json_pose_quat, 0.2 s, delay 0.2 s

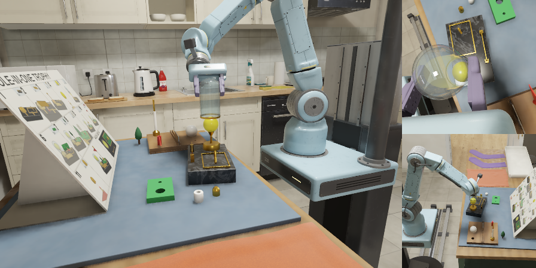R 486 103 206, 20 72 -67, 96 -26 0, 54. Base. Camera 669 757 279, -26 -93 -27, -96 28 -4
{"arm": {"position": [0.486, 0.103, 0.206], "rotation": [0.245, -0.726, -0.555, -0.324], "gripper": 0.054}, "base": [0.000, 0.000, 0.000]}

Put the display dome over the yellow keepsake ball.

{"arm": {"position": [0.485, 0.103, 0.193], "rotation": [0.247, -0.726, -0.554, -0.324], "gripper": 0.046}}
